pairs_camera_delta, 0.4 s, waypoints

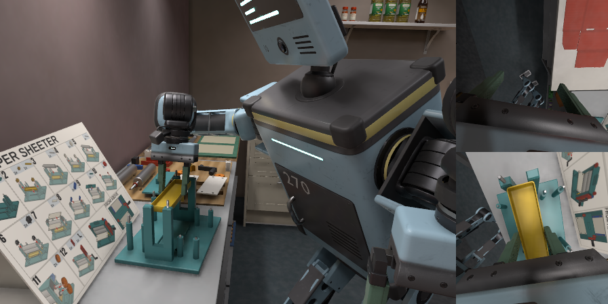R -141 95 819, -7 99 7, -98 -8 15, 49. L 184 172 265, -3 96 27, -95 -11 30, 110. Base. Camera 471, 3 -96 -27

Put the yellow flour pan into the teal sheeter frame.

R: position x=-1 y=+53 z=+15 rotation rx=+0.0 ry=+0.0 rz=+0.0 grip=-2 | L: position x=+0 y=+0 z=+0
